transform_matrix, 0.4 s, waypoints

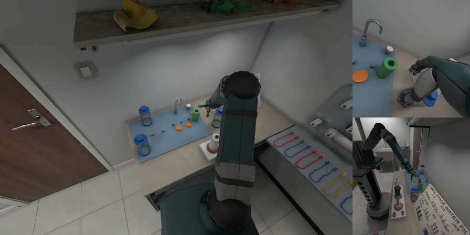R 649 -180 175, 0 0 -100, 95 -31 0, 71, tips 15 4 125, 24 90 125, 6 90 125. Base. Head -10 49. Camera 17 159 893, 65 -11 -75, -17 -98 0
matrix: 0.311 0.951 -0.005 0.649 0.951 -0.311 -0.003 -0.180 -0.004 -0.003 -1.000 0.175; gripper: 0.071; thumb: 0.015 0.004 0.125; index: 0.024 0.090 0.125; middle: 0.006 0.090 0.125
base: 0.000 0.000 0.000
head: -0.175 0.854

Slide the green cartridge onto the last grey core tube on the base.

matrix: 0.209 0.978 0.001 0.722 0.978 -0.209 -0.003 -0.127 -0.002 0.002 -1.000 0.141; thumb: 0.015 0.003 0.124; index: 0.024 0.091 0.125
